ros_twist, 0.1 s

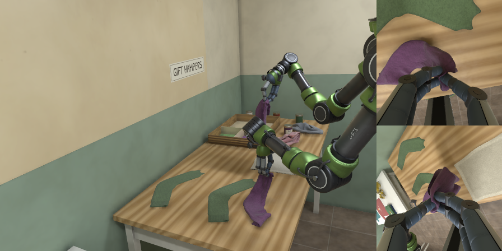R 560 -414 1152, 20 41 -89, -39 -80 -46, 0, tips 0 -14 142, 12 0 144, -12 -1 146. L 490 -127 898, 0 -1 -100, -31 -95 1, 0, tips 0 9 145, 12 -3 146, -12 -4 146. Base. Camera 163 1040 1500, 49 -82 -29, -87 -49 -8

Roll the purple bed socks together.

right_twist: {linear: {x: 0.000, y: 0.000, z: 0.000}, angular: {x: 0.00, y: 0.00, z: 0.00}}
right_gripper: {position: 0.000}
right_thumb: {thumb_x: 0.000, thumb_y: 0.000, thumb_z: 0.000}
right_index: {index_x: 0.000, index_y: 0.000, index_z: 0.000}
right_middle: {middle_x: 0.000, middle_y: 0.000, middle_z: 0.000}
left_twist: {linear: {x: -0.043, y: -0.065, z: -0.073}, angular: {x: 0.01, y: 0.04, z: -0.13}}
left_gripper: {position: 0.000}
left_thumb: {thumb_x: 0.000, thumb_y: 0.000, thumb_z: 0.000}
left_index: {index_x: 0.000, index_y: 0.000, index_z: 0.000}
left_middle: {middle_x: 0.000, middle_y: 0.000, middle_z: 0.000}
cmd_vel: {linear: {x: 0.000, y: 0.000}, angular: {z: 0.00}}
